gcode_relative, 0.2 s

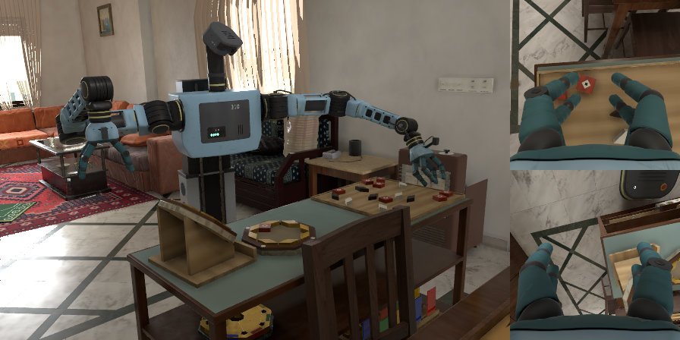R 337 -463 1061, 0 0 -100, 0 100 0, 112, tips 19 -66 131, 19 66 131, -19 66 131, -19 -66 131. L 518 620 905, 60 3 -80, 11 -99 4, 44, tips 19 30 131, 19 -30 131, -19 -30 131, -19 30 131. Base. Camera 1610 -652 1342, -87 44 -24, 46 89 -4

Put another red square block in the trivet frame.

T2 G91 G1 X2.1 Y41.6 Z-7.1 A0.8 B0.2 C2.9 S44.0
